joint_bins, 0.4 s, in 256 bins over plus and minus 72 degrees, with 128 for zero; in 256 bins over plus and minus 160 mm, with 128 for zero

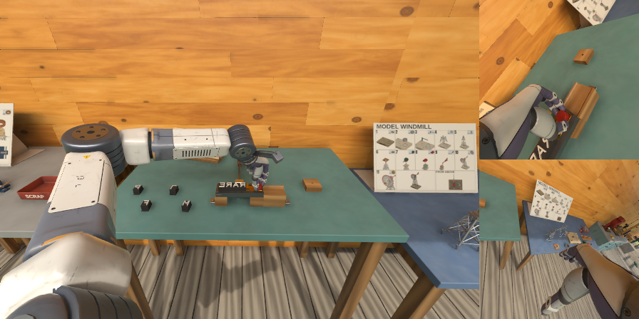R joints 118 45 -77 99 -95 98 -128, 538 -198 332, 0 0 -100, 100 0 0, 96, tips 15 -12 123, 21 106 124, 4 106 125, -13 107 122, -28 104 102. L joints 117 69 -120 101 70 -59 51, 590 404 76, 0 1 -100, -98 -21 0, 17, tips 16 -30 124, 23 -62 125, 5 -62 125, -10 -41 58, -22 -40 52. Torso joints 594. Head 42 28. Camera 118 62 483, 65 59 -47, 67 -74 0

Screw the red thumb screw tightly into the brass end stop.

128 128 128 128 128 128 128 255 128 128 128 128 128 128 128 128 128 128 128 128 128 128 128 118 130 139 109 183 137 27 6 128 128 128 128 128 128 128 128 128 128 128 127 128 127 127 128 128 128
